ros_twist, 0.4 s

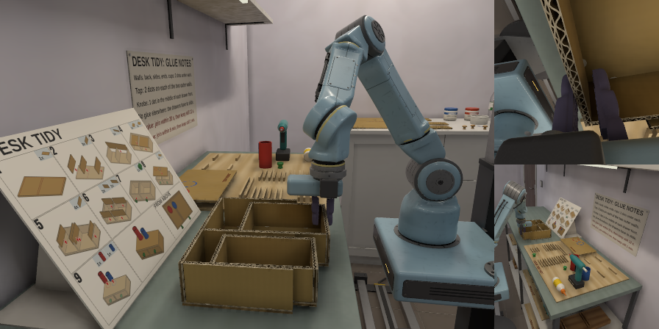R 351 309 911, 0 0 -100, 100 4 0, 15. Base. Camera 381 976 1205, 18 -95 -26, -98 -18 -3

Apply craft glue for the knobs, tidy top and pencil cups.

twist: {linear: {x: -0.003, y: -0.001, z: 0.011}, angular: {x: 0.00, y: 0.00, z: 0.00}}
gripper: {position: 0.015}
cmd_vel: {linear: {x: 0.000, y: 0.000}, angular: {z: 0.000}}
